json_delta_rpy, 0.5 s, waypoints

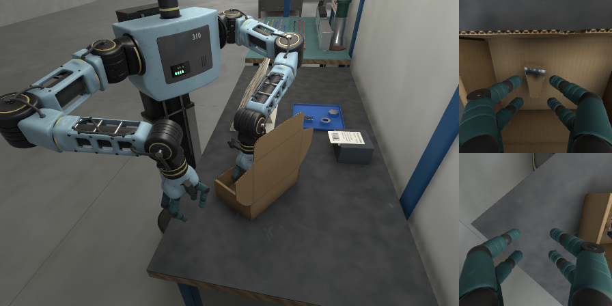R 428 -271 919, 0 9 -100, 1 100 9, 40, tips 19 -28 131, 19 28 131, -19 28 131, -19 -28 131. L 435 -46 852, 1 0 -100, 2 100 0, 37, tips 19 27 131, 19 -26 131, -19 -26 131, -19 26 131. Base. Camera 844 -472 1435, -60 51 -62, 68 73 -6

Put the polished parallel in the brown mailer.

{"right": {"position": {"x": -0.1, "y": 0.0, "z": 0.1}, "rotation": {"roll": -0.1, "pitch": 0.0, "yaw": 0.0}, "thumb": {"thumb_x": 0.0, "thumb_y": -0.2, "thumb_z": 0.0}, "index": {"index_x": 0.0, "index_y": -0.1, "index_z": 0.1}, "middle": {"middle_x": 0.0, "middle_y": -0.1, "middle_z": 0.1}, "ring": {"ring_x": 0.0, "ring_y": 0.1, "ring_z": 0.1}}, "left": {"position": {"x": -28.2, "y": 107.2, "z": 76.4}, "rotation": {"roll": 0.2, "pitch": 0.5, "yaw": 6.4}, "grip": 0.41, "thumb": {"thumb_x": 0.0, "thumb_y": 4.1, "thumb_z": 0.0}, "index": {"index_x": 0.0, "index_y": -4.3, "index_z": 0.0}, "middle": {"middle_x": 0.0, "middle_y": -5.1, "middle_z": 0.0}, "ring": {"ring_x": 0.0, "ring_y": 5.2, "ring_z": 0.0}}}
